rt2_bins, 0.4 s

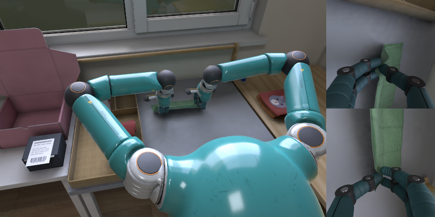R 536 -71 52, 42 -1 -91, 91 -2 42, 0, tips 0 -6 143, 12 7 145, -12 6 145. L 536 107 53, 41 0 -91, 91 1 41, 0, tips 0 6 143, 12 -7 145, -12 -7 146. Base. Camera -226 253 721, 74 -15 -65, -20 -98 0

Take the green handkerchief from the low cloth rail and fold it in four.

0 116 128 116 128 124 128 254 128 128 128 128 128 128 128 128 128 115 128 117 128 123 128 255 128 128 128 128 128 128 128 128 128 128 128 128
